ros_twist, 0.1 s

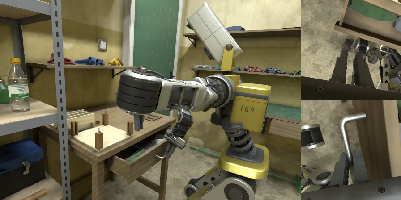R 253 69 714, 28 19 -94, 96 1 29, 10. L 287 280 918, 1 -6 -100, 10 -99 6, 14. Base. Camera -130 791 1182, 57 -79 -22, -80 -59 6

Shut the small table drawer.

right_twist: {linear: {x: 0.042, y: 0.002, z: -0.001}, angular: {x: -0.05, y: -0.26, z: 0.00}}
right_gripper: {position: 0.007}
left_twist: {linear: {x: 0.000, y: 0.000, z: 0.000}, angular: {x: 0.00, y: 0.00, z: 0.00}}
left_gripper: {position: 0.014}
cmd_vel: {linear: {x: 0.000, y: 0.000}, angular: {z: 0.00}}
